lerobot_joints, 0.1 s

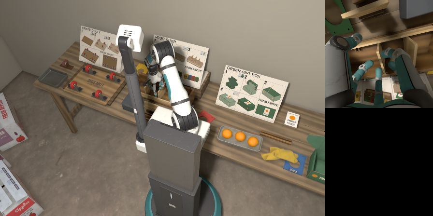R joints -47 42 100 -7 39 31, 448 386 160, 5 -6 -100, 93 36 2, 74, tips 0 -70 147, 21 -7 147, 19 27 147, -19 26 147, -21 -7 147. Torso joints 824. Base. Camera -729 -339 1653, 54 32 -78, 44 -90 -7
{"j1.pos": -46.7, "j2.pos": 42.3, "j3.pos": 99.6, "j4.pos": -6.9, "j5.pos": 38.8, "j6.pos": 31.2, "grip.pos": 47, "thumb_x.pos": 0.0, "thumb_y.pos": -69.6, "thumb_z.pos": 147.0, "index_x.pos": 21.1, "index_y.pos": -7.5, "index_z.pos": 147.1, "middle_x.pos": 19.3, "middle_y.pos": 26.6, "middle_z.pos": 146.7, "ring_x.pos": -19.4, "ring_y.pos": 26.2, "ring_z.pos": 146.7, "little_x.pos": -21.3, "little_y.pos": -7.0, "little_z.pos": 146.7, "t1.pos": 823.9, "forward.pos": 0.0, "left.pos": 0.0, "turn_left.pos": 0.0}

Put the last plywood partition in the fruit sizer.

{"j1.pos": -47.9, "j2.pos": 40.9, "j3.pos": 102.4, "j4.pos": -6.5, "j5.pos": 37.1, "j6.pos": 23.1, "grip.pos": 47, "thumb_x.pos": 0.0, "thumb_y.pos": -69.5, "thumb_z.pos": 147.0, "index_x.pos": 21.3, "index_y.pos": -7.5, "index_z.pos": 147.1, "middle_x.pos": 19.3, "middle_y.pos": 26.7, "middle_z.pos": 146.6, "ring_x.pos": -19.6, "ring_y.pos": 26.8, "ring_z.pos": 147.2, "little_x.pos": -20.6, "little_y.pos": -7.1, "little_z.pos": 147.1, "t1.pos": 823.9, "forward.pos": 0.0, "left.pos": 0.0, "turn_left.pos": 0.0}
